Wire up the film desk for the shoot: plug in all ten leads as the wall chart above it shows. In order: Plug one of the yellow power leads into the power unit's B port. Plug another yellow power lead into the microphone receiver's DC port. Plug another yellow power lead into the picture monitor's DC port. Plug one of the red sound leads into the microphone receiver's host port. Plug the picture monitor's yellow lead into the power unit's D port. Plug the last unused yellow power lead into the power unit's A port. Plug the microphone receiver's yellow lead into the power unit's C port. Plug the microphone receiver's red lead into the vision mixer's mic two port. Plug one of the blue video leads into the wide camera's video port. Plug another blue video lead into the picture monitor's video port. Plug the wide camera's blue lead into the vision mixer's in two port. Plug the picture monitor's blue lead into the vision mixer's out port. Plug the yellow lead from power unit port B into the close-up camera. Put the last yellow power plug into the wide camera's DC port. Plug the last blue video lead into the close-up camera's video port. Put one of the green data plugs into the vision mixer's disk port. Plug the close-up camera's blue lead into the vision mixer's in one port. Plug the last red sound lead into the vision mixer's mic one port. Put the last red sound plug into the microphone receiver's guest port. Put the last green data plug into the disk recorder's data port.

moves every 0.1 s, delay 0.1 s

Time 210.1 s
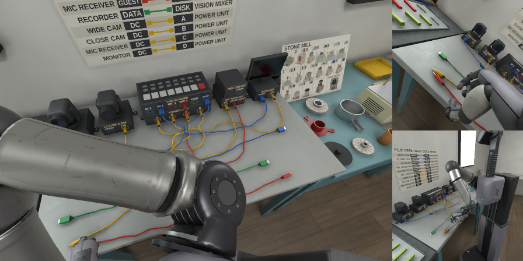C553 R429641253479598493465499594013t514521590i514558592m505537563r492534556e441539276 E423553

hold
hold
hold
hold
hold
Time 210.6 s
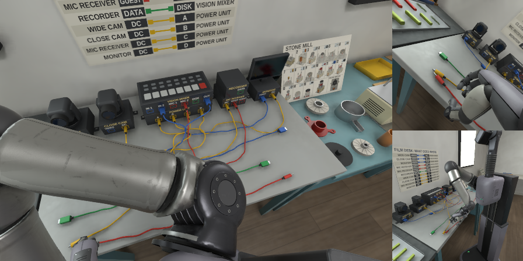C553 R430642253480598493465500594013t514521590i514558592m505537563r492534556e443539275 E423553

hold
R487500498
R474500495
R458501495
R451502500
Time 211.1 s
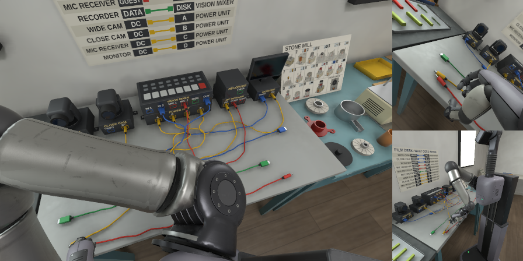C553 R427642252480598493465500594013t514521590i514558592m505537563r492534556e443539275 E423553

R463505517
R482508532
R499513535
R508517527500499500500
R508514514
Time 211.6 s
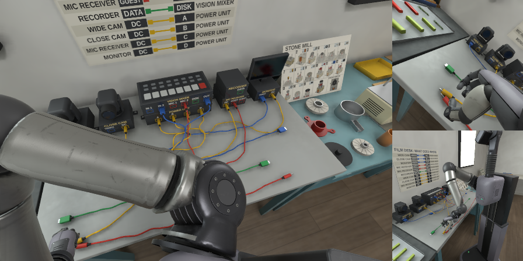C553 R414645259480598493465500594013t514521590i514558592m505537563r492534556e443541281 E423553

R505508505
hold
hold
hold
R499501496498497495500t500495500i500504500
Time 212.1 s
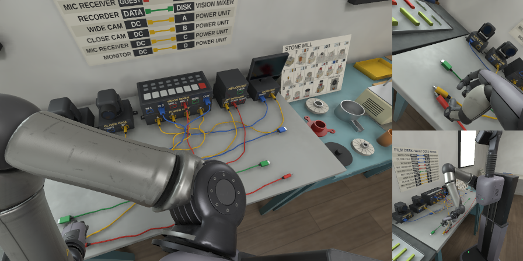C553 R416648263481598493464500593013t514521590i514558592m505537563r492534556e442543282 E423553

R497503494497494491500t499487501i499512500
R497503494t499485505i499515505
R498501496498497495500i499511504
R500500498t499494503
hold
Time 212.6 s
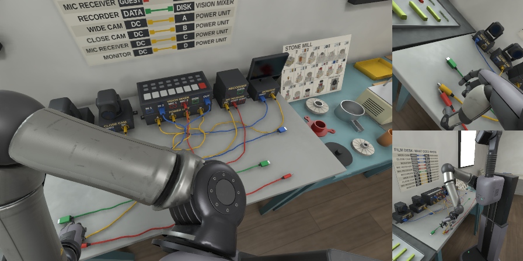C553 R416649261490599489460506591036t513506595i513573596m505537563r492534556e442543284 E423553

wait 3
R500500499500499499500
R498503496499496495500
R497507493498493491500
R497511493498493491500
R498514495499495493500
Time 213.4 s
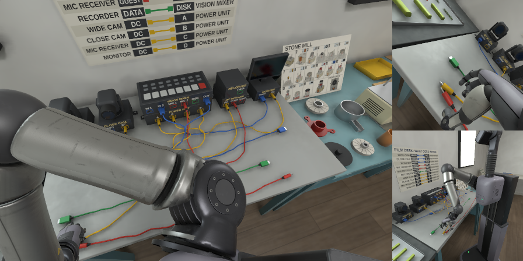C553 R415651260496599487456510589037t512505595i513573596m505537563r492534556e442545285 E423553

R502511494
R504506492
R506502489
R506499489
R505491493500500502500
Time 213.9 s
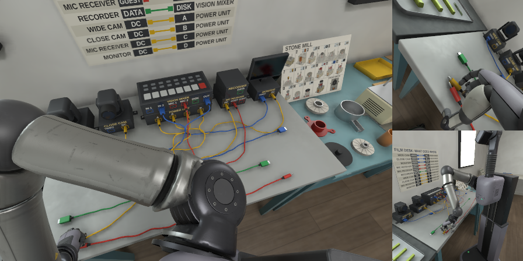C553 R416654257501599487454513588037t512505595i513573596m505537563r492534556e441547283 E423553

R503484499501501503500t501503497
R503482506501501507500t501512495
R503484512502501511500
R503490515502501513500t501511498
R503495515503501514500t501504499
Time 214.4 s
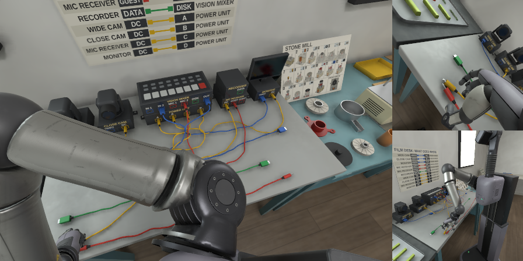C553 R417649258494599488454508588028t513514591i513573596m505537563r492534556e442543283 E423553

R502499510502500510500t500501500
R501500505
hold
hold
hold
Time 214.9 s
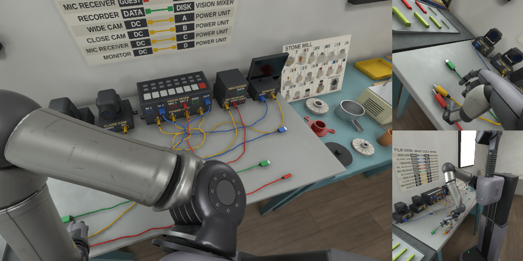C553 R417648262482598490453500588025t514518591i513573596m505537563r492534556e443542282 E423553

Rt500501499i501492499m500500499r500500499
Rt500499500i500496496m500500499r499500500
Rt500499500i501489496m499500500
Rt500499500m500500501
hold
Rt500501500i500495500r501500500
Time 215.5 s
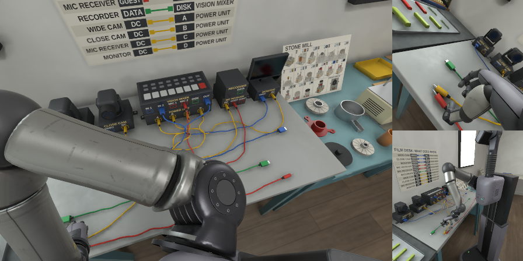C553 R417648262482598490453500588020t514517591i514563592m505536562r491534555e443542282 E423553

Rt500502500
hold
Rt500502500i500497499
R497503501495499498500t501500500i500499500
R493507502490497495500t501503499i501496498m500500499
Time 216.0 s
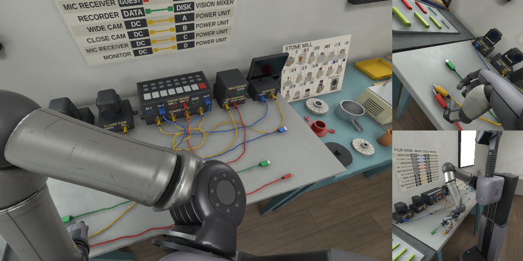C553 R417648262482598490453500588015t514520590i514557591m505537563r492534555e443542282 E423553

R490513503485496492500t500501500i500501500
R490519503484496491500t500501500
R492522502487497492500
R495522501492498495500m500500501
R498515500
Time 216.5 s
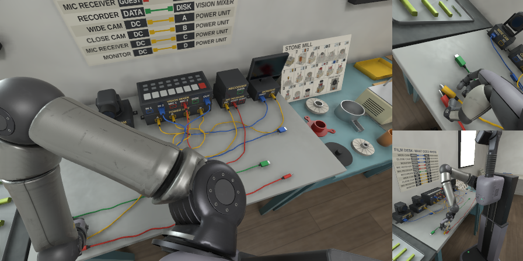C553 R414655262493595471450522584013t514521590i514558591m505537562r492534555e444545292 E423553

hold
R501503499
Rt500501501i500498500
Rt500504501i500495500
hold
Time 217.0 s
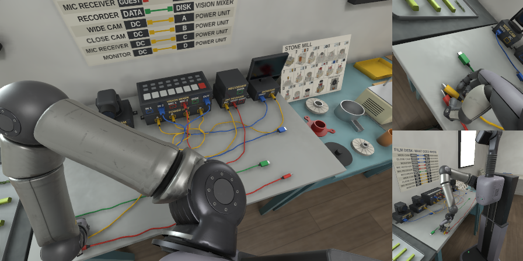C553 R413657263494595469450524583012t514522589i514557591m505537563r492534555e443548294 E423553

Ri500495500
R500503499i500495500
Rt500501502i500495500
R500503499t500497502i501495500
Rt500498501i500499499
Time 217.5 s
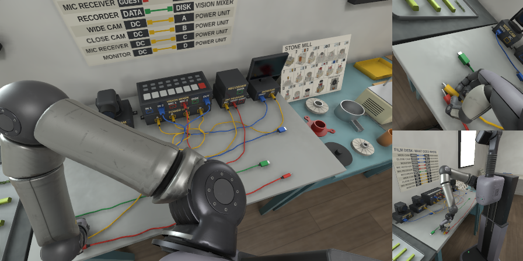C553 R413657263494595469450524583004t514526589i515549592m505537563r492534555e443548294 E423553

Rt501502501i501497498m500500499r500500499
Rm500500498r500500498
Rt501503501i501497499
Rt500504499i500496499m500500498
Rt500505499m500500498r500501499
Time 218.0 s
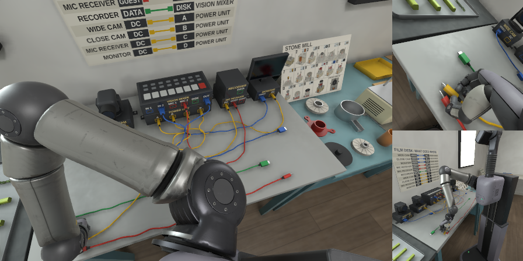C553 R414658263494595469450524583003t515526590i516548591m505537561r492534554e443548294 E423553

Rt500506498i500495498
Rt500507497i501494497r500500499
Rt501508497i502493497m500500499
Ri502492496r500500499
hold
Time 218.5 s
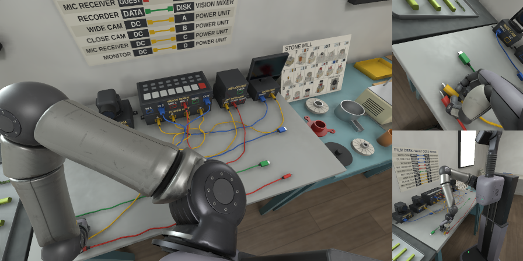C553 R414658263494595469450524583003t515527590i516548591m505537559r492534552e443548294 E423553

Rt501510496i500491495m500500499
hold
R500500499
Rt501512495i502490494m500500499r500500499
hold
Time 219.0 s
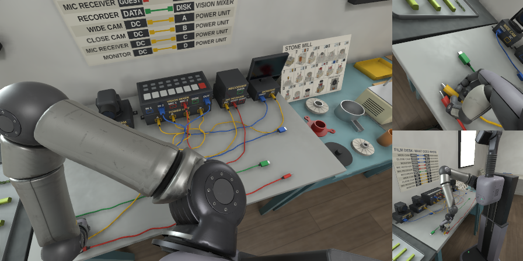C553 R414658263494595469450524583003t515527590i515548592m505537558r492534552e443548294 E423553

Rt502513494i503488493
hold
Rt502514493i503487492m500500499r500501499
hold
Rt502515492i503486491
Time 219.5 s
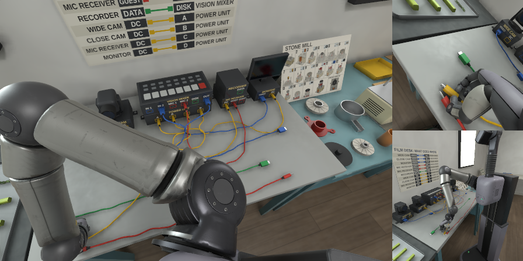C553 R414658263494595469450524583002t514527590i515548592m505537557r492535550e443548294 E423553

Rt502513493i503488493
Rt501505498i501495498
Rt500499500i500501500
Rt500498500i500502500
Rt500496500i500504500
Rt500495500i499505500
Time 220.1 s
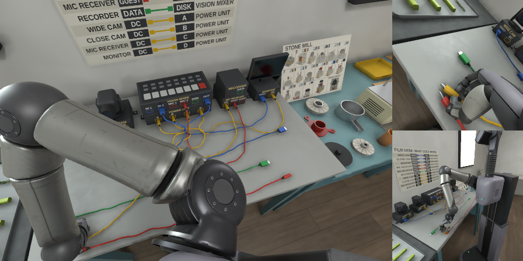C553 R414658263494595469450524583004t514526590i515549592m505537556r492535550e443548293 E423553

Rt499492501i498509500m500500503r500499502
Rt499493501i498509500m500500504r500499504
Rt499495501i499508500m500500505
R500500500t500497500i499506500r500499503
Rt500499500
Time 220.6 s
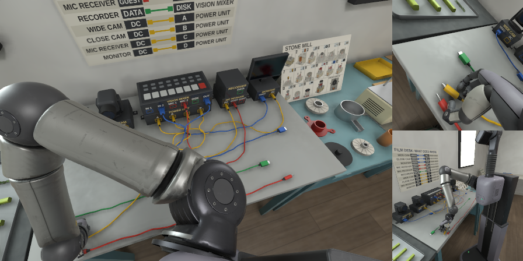C553 R414658263494595469450524583017t514517591i514558591m505536561r492534554e443548293 E423553

R500500500t500501500
Rt500504500m500500501
Ri500501501
Rt501503500
Rr500500501
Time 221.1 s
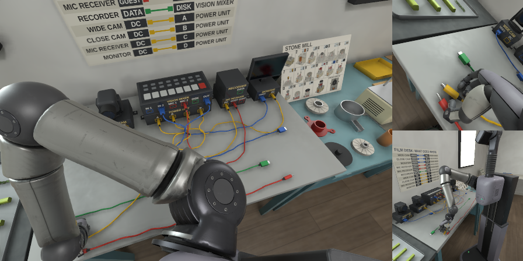C553 R414658263494595469450524583016t514520591i514560591m505536562r492534555e443548293 E423553

Ri499500502
hold
Ri500500502
Ri500500501
Ri500500501
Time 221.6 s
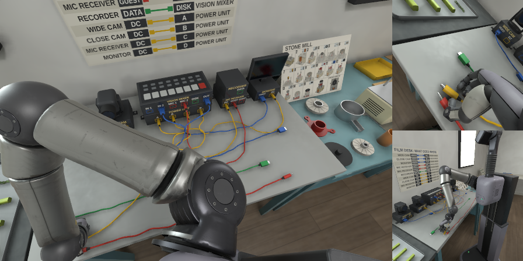C553 R413657263494595469450524583014t515521591i514559592m505536563r492534556e443548293 E423553

hold
R501498498i500500501
R501489498i500499500
R502478499
R505466501
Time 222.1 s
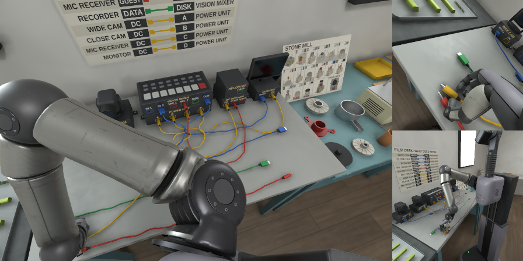C553 R414656263494595469450524583014t515521591i514558592m505536563r492534556e444547293 E423553

R508464502
R508480502499499500500
R507499502
R504507501
R501506500
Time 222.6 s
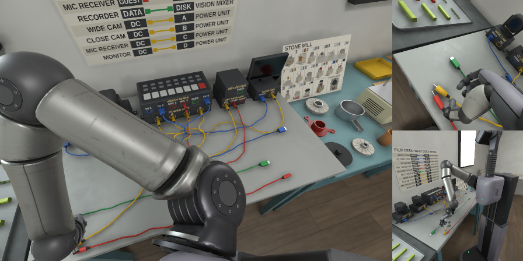C553 R416648264494595468449525583013t515521591i514558592m505536563r492534556e448539296 E423553

hold
hold
hold
R497506497501499500500
R493512495
R492518494501498500500
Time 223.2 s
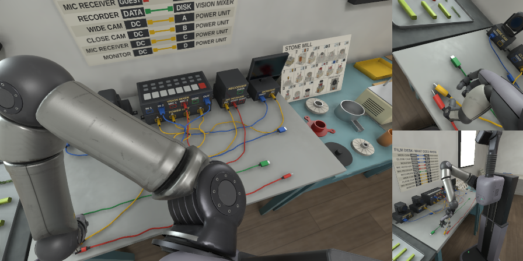C553 R416649264495595468449525583013t515521591i514558592m505536563r492534556e448540296 E423553

R492521495
R496520497
R498516498500499500500
R500510499
hold
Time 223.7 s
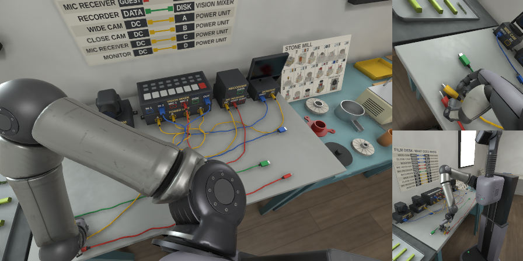C553 R414657262495595469448524582013t515521591i514558592m505536563r492534556e443547293 E423553

R501503499t500504501i501495500
Ri501494500
Ri501494500
Rt500502501i501495500
Rt500502500i500495500
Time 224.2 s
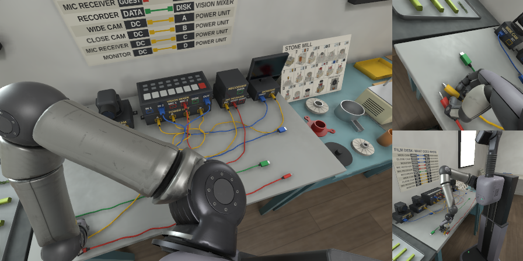C553 R413658262496595469447524581007t515525590i515552592m505536563r492534556e443548293 E423553

Rt500502500i500495500
Rt500503500i500495500
Rt500503498i501495497m500500499r500500499
Rt501512493i503488491m500500498r500500498
Rt503520487i505481484m500500497r500500497
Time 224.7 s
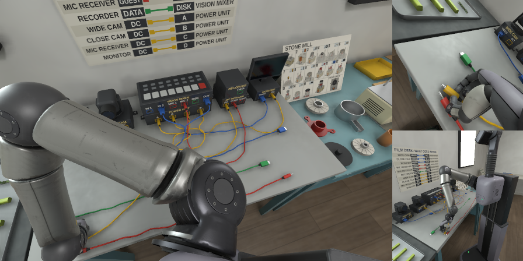C553 R413658262495595469447524581002t515527591i515547592m506536562r492534556e443548293 E423553

Rt503523485i505480483m500500497
Rt503524485i505479483m500500497r500500498
Rm500500497r500500498
Rr500500498
Ri505478482m500500497r500500498
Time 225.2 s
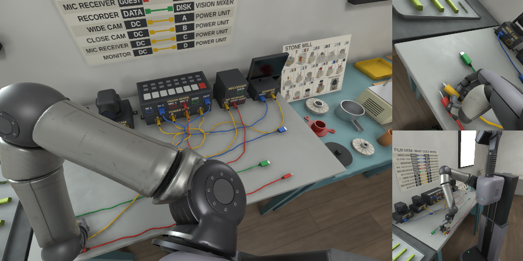C553 R413658262495595469447524582001t515528590i516547592m506537557r492534552e443548293 E423553

hold
Rm500500498r500500498
R499492498500501500500m500500498r500500498
R497478497501503500500
R498468497503508501500t502522485i505479483m500501498r500501498
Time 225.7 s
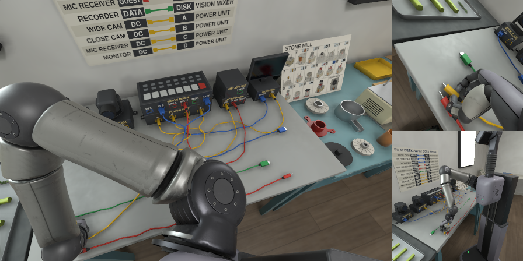C553 R413657262495595469448524582001t515528591i516547592m506537554r492534549e444546293 E423553

R502466497506516503500t501518489i504482487
R510472498508522504500t501514492i503486490m500501498
R520480502509526504500t501512493i503487491r499501499
R533486506509527503500t501515491i503485489
R545489512509526502500t501517489i504483487m500500501r500501500
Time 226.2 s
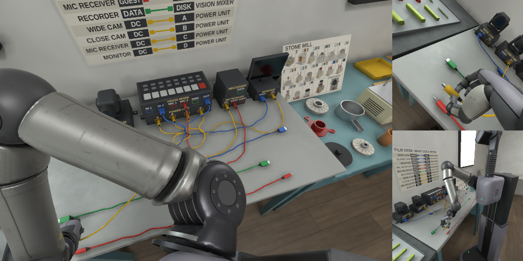C553 R415646262486597479467516593002t515528591i515547592m506538552r492535547e445539288 E423553

R555491516509524501500t502520488i505481486r500501500
R560492519508521500500t502522486i505480483
R558494519507518500500t503524484i506478481
R550495516506516500500
R536496511505512500500
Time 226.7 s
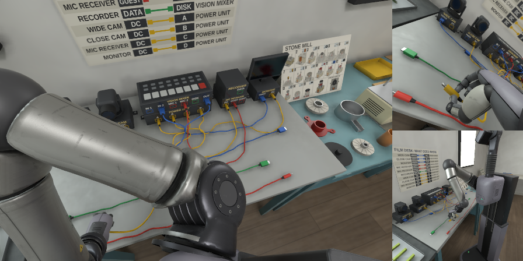C553 R437642269479598496500504600002t515528591i515547592m506538553r491536547e446536285 E423553

R520498506
R508499502501503499500t502520487i505481485
Rt501516490i504484488m500501499r500501499
Rt500511493i503488492
Rm500500499
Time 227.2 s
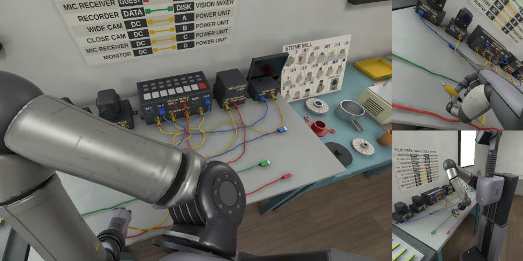C553 R446641272480598502510500599002t515528591i515547592m506538552r491536546e446536284 E423553

Rt500511494m500499500
hold
hold
R500500499
hold
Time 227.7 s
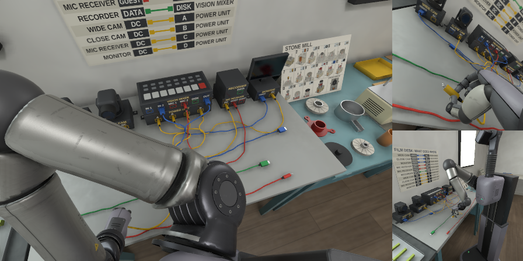C553 R446642272480598502510500599002t515527590i515546592m506538552r491537546e446536284 E423553

Rm500500501r500499501
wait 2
B502502500
B509509500
B519519500
B528529500
B535537500
